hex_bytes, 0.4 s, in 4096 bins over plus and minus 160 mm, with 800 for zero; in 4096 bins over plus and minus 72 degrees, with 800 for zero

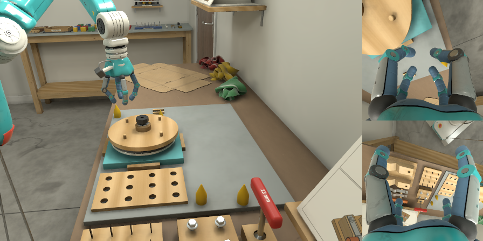R -270 104 202, 0 100 0, 40 0 92, 126, tips 0 -73 123, 72 0 123, 0 72 123, -72 0 123. L -185 314 790, 1 100 0, -91 1 -40, 38, tips 0 26 123, 26 0 123, 0 -26 123, -26 0 123. Base. Camera 425, -1 45 89, 100 2 0

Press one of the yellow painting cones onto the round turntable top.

8048007FF80080080000080080080080080080080080080080080080056584C8A98027FF655B26800800800800800800800800800800800800800800800
